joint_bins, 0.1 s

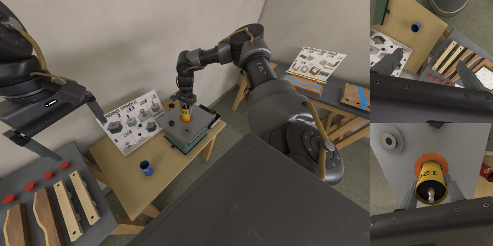R joints 107 47 -126 93 -67 10 -148, 534 -414 271, 0 -1 -100, 97 23 0, 51. L joints 151 2 -122 110 -40 48 -132, 404 29 543, 0 0 -100, -42 91 0, 110. Torso joints 811. Base. Camera 110 -50 785, 51 -42 -75, -64 -77 0

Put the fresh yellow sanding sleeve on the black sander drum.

129 128 126 128 130 128 129 113 129 128 128 127 128 129 127 255 126 128 128 128
